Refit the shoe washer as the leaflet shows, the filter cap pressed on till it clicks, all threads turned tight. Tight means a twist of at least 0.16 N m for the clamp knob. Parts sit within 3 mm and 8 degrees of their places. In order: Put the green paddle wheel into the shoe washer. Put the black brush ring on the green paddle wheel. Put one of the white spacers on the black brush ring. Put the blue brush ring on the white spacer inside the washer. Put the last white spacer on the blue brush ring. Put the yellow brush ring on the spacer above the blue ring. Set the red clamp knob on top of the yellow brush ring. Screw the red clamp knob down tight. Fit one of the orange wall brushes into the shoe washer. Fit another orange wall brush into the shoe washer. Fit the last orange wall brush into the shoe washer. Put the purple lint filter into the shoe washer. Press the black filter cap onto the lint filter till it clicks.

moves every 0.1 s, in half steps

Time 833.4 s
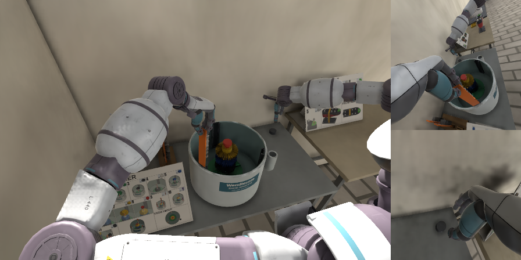C542 R625719519500600499550501587060t521518653i534598655m509598654e696624430 L504636403503600503429504430001t522454653i534433654m510433655e439608284

R504600507501504501500e479554505
R501578501e479540505
R500554500
R499526499
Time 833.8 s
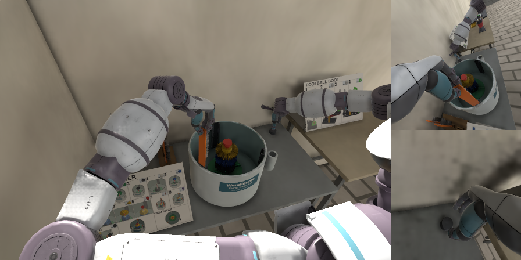C542 R626736520500600499552501586060t521518653i534598655m509598654e692632431 L504636403503600503429504430001t522454653i534433654m510433655e439608284

R500510500
hold
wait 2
L503502503
L506504505
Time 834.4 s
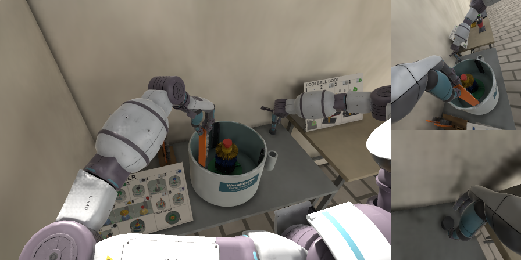C542 R626737520500600500552500586060t521518653i534598655m509598654e692633431 L504636403503600503429504430001t522454653i534433654m510433655e439608285

L507506507
L506506505
hold
hold
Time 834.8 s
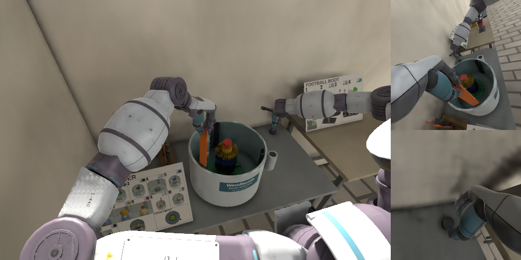C542 R626737520500600500552500586060t521518653i534598655m509598654e692633430 L505637404503600503429504430001t522454653i534433654m510433655e439608286

L500502500
L500506500
L500510500
L500510500
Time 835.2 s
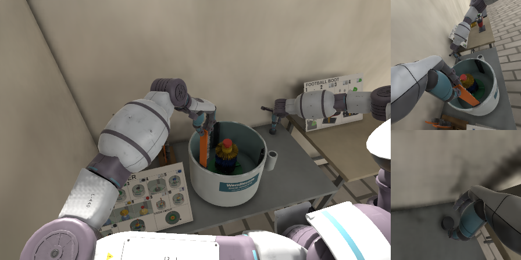C542 R626737520500600500552500586060t521518653i534598655m509598654e692633430 L505639404503600503429504430001t522454653i534433654m510433655e439608286

L500512500
L500512500
hold
Lt503482494i497508497
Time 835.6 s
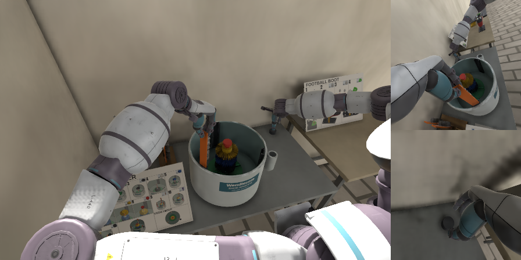C542 R626737520500600500552500586060t521518653i534598655m509598654e692633430 L505640404503600503429504430001t522454653i534433654m510433655e439609285

L500500500
hold
L501502499
L498522496503500500500
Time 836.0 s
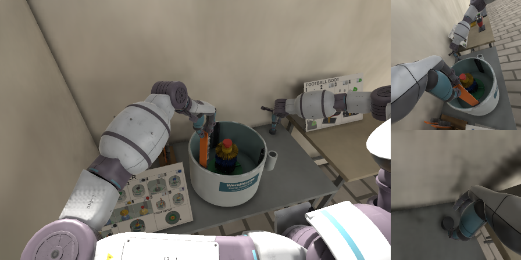C542 R626737520500600500552500586060t521518653i534598655m509598654e692633430 L505641404503600503429504430001t522454653i533432655m510433655e439609285

L494554492504498498500
L491580489504498496500
L494588489504500496500
L496592493
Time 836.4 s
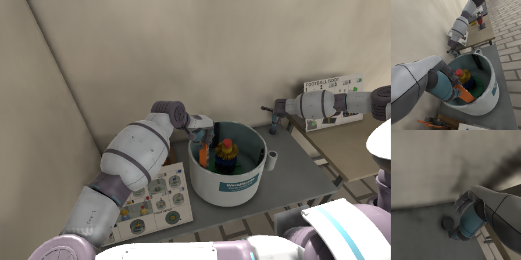C542 R626737520500600500552500586060t521518653i534598655m509598654e692633431 L504657402505600506429508430001t522454653i533433654m510433655e438615280

L498592496
L500590497
L501586499e498512496
L500574497501500499500e499508499
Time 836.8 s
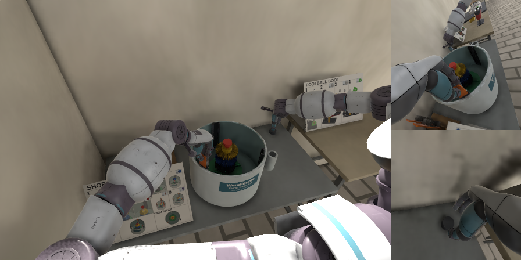C542 R626737520500600500552500586060t521518653i534598655m509598654e692633430 L504675402505600506429508430001t522454653i533433654m510433655e438619278

L500558497e499504501
L500534497
L500514497
hold
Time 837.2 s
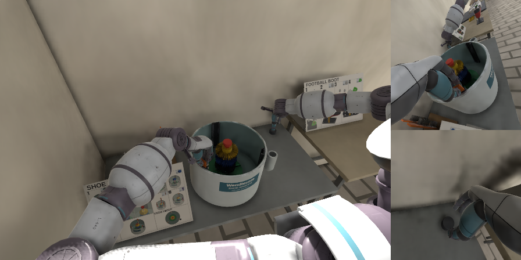C542 R626737520500600500552500586060t521518653i534598655m509598654e692633430 L504681402506600507429509430001t522453653i533432655m510433655e438619278

hold
Lt502485495i499508497
L500502497t501493498i500504499m499504498
L500498497t500501500i499500500m500499500
L500490497i499499500
L500462497t500501500
L497434503t500501500i500500499m500500499
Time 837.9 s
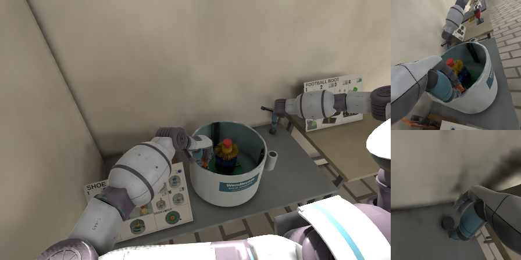C542 R626737520500600500552500586060t521518653i534598655m509598654e692633430 L504678402506600507429509430005t521455653i532430655m510430656e438619278

L478428523499506501500t500502500i500499499m500499499
L456442550497514503500t500505500i501494500m500493500
L439464571496518502500t500508500i501491500m500490500e501470572
R499504501 L429482582496520502500t500511500i501489500m499489500e503466582
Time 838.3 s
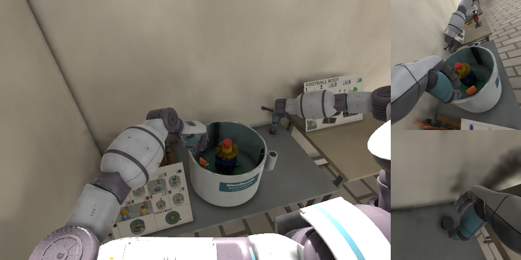C542 R626737520500600500552500586060t521518653i534598655m509598654e692633430 L496666410505600505424508436015t521460653i533425654m510425655e438615286

L425494583497520503500i500491500m499492500
L425496580499518504500t500504500
L428502577499518504500
L428504580499518504500e516488594
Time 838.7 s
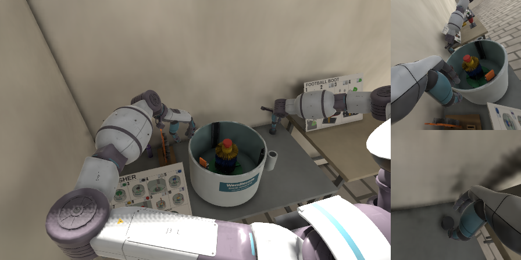C542 R626737520500600500552500586060t521518653i534598655m509598654e692633431 L481665427505600503416506447031t521467653i533417654m509417655e439611304

L426512582497518503500e520488601
L426516582497518506500e525492602
L429522579497518506500e532502606
L432530576499518504500e536508608
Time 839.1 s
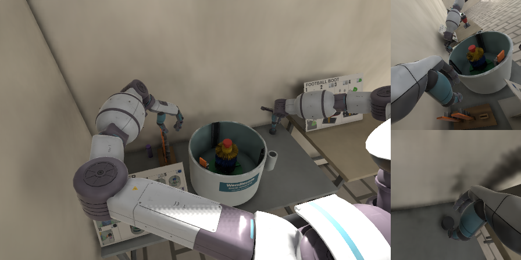C542 R626737520500600500552500586060t521518653i534598655m509598654e692633431 L466668443503600501409503459031t521467653i533417654m509417655e445610325

L434544570499518504500
L441562563497518506500
L458570548499516507500
L476570529500514506500
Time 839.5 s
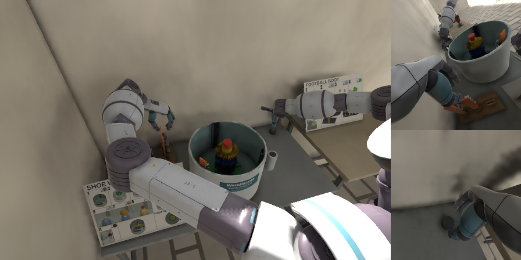C542 R626737520500600500552500586060t521518653i534598655m509598654e692633430 L455679456502600500404502470031t521467653i533417654m509417655e453616346

L488560510500510506500e517522529
L496542502
L499520499
hold
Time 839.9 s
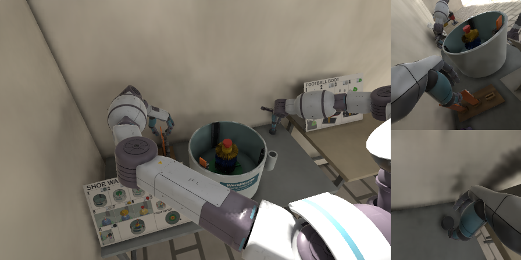C542 R626737520500600500552500586060t521518653i534598655m509598654e692633431 L453688457500600500403500475031t521467653i533417654m509417655e455620350

hold
L500502500
hold
hold
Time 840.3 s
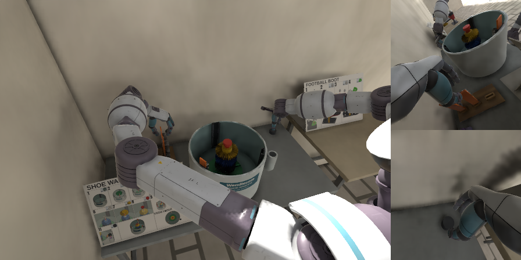C542 R626737520500600500552500586060t521518653i534598655m509598654e692633430 L453688457499600500403500475031t521467653i533417654m509417655e455620350

hold
L499514501t500495500i501502500m500504499
L497528503499500499500i501504500m500505499
L499542501m500504500
L499544501i499500500m501500500
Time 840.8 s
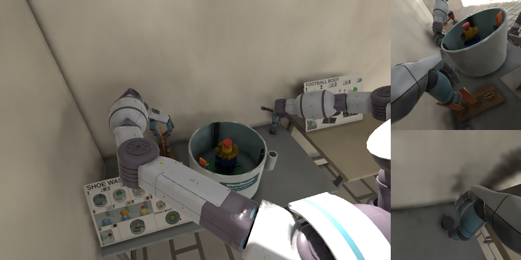C542 R626737520500600500552500586060t521518653i534598655m509598654e692633430 L453693458500600499403500475022t521463653i534420654m509421654e456623351

L499540499t501493498i499502499m500502499
L499526499t500501500i500499500m500501500
L501516499t500497499i500502500m500503500e501500499
L500510500t500493498i500504499m500504499
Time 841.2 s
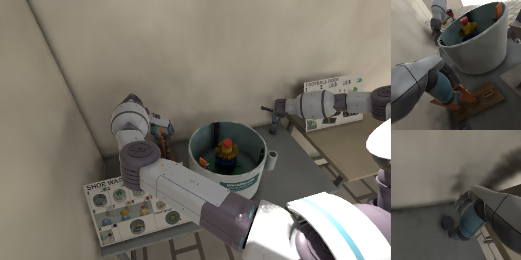C542 R626737520500600500552500586060t521518653i534598655m509598654e692633431 L452699458500600499403500475019t522460653i533420654m509422654e457626352

Lt501489497i499506499m500505498
Lt500504502i500500501m500498501
Lt499509502
Lt499510503
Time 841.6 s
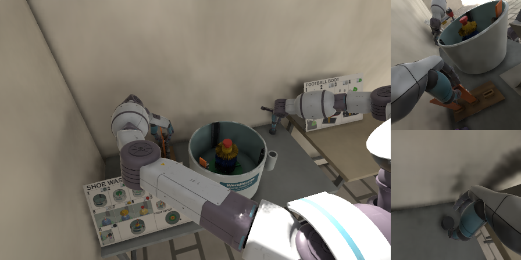C542 R626737520500600500552500586060t521518653i534598655m509598654e692633430 L452700458500600499403500475016t522459653i533423655m509423654e457625352

Lt500500501i500501500m500501500
Lt500494500i500505500m500505500
Lt500492500m500505500
Lt500493500i500505500m500505500
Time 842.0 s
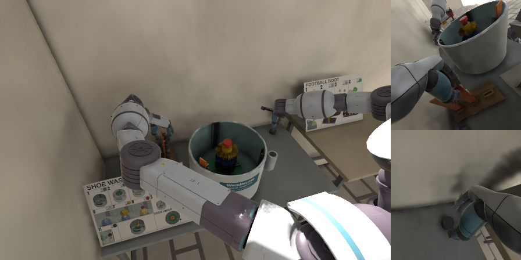C542 R626737520500600500552500586060t521518653i534598655m509598654e692633430 L452700458500600499403500475011t521457654i533426655m509426655e457625352

Lt500494500i500506500m500505500
Lt500494500i500506500m500505500
Lt500499500i500506500m500506500
Lt501495498i500502499m500502499
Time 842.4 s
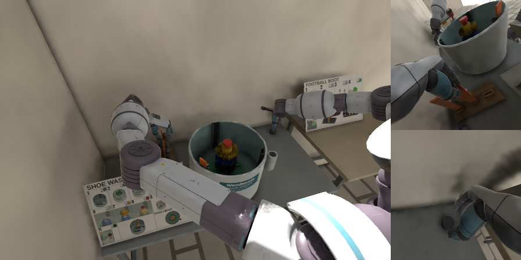C542 R626737520500600500552500586060t521518653i534598655m509598654e692633430 L452700458500600499403500475003t521454655i534431656m509431655e457625352

Lt501487495i499504497m499504497
Lt502480493i499506497m499506496
L500494500t502480493i498508497m499508496
L500462500i498509497
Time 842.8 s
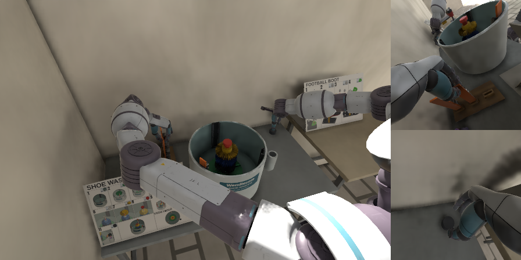C542 R626737520500600500552500586060t521518653i534598655m509598654e692633430 L452700458500600499403500475001t521452653i534431655m509431654e457625352

L501426501501498499500
L503404500501486499500t502482494e483454471
L506404497500474500500e477446457
L507406496500466500500e474446446
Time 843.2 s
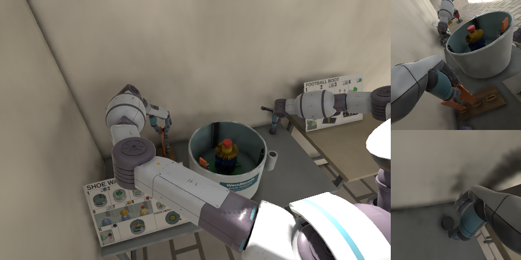C542 R626737520500600500552500586060t521518653i534598655m509598654e692633431 L453686458500600500405500469001t521452653i533431655m509431654e454617347

L508408497501462499500
L514412494501460499500
L520412494501462499500e477456443
L527412492501462499500e483452445
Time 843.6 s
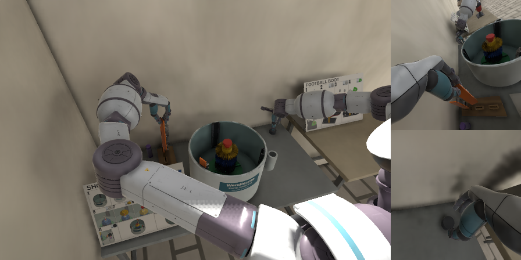C542 R626737520500600500552500586060t521518653i534598655m509598654e692633430 L456665457501600500419501442001t521452653i533431655m509431654e449608335

L532414492501462499500
L538418489500462500500
L542420487503462500500
L549426486503460500500e493456449
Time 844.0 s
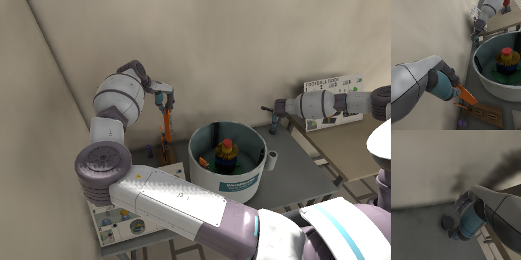C542 R626737520500600500552500586060t521518653i534598655m509598654e692633430 L463648454501600501437501422001t521452653i533431655m509431654e446599324

L556430484501460499500e497454453
L564434481501462499500e500456459
L569440479500462500500e499472466
L570446478501462501500e498482470
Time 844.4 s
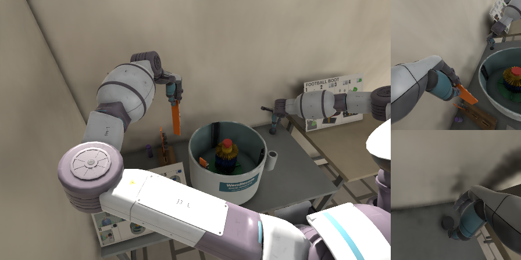C542 R626737520500600500552500586060t521518653i534598655m509598654e692633431 L476634450501600501461502408001t521452653i533431655m509431654e446591316

L571452479503462500500e498488479
L576460478501462499500e500494492
L581464477500460500500e502498504
L584470477500460500500e505494513
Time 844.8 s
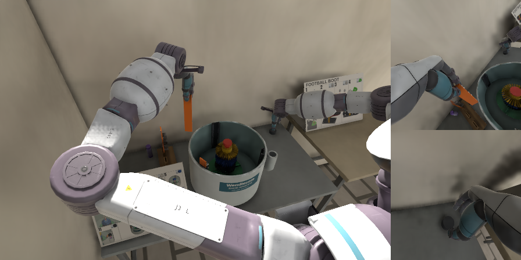C542 R626737520500600500552500586060t521518653i534598655m509598654e692633430 L489626446501600503484503401001t521452653i533431655m509431654e446590314

L586472476501462501500e508492521
L585476476500462500500e514478526
L587480474500460500500
L587482474500460500500e523470543
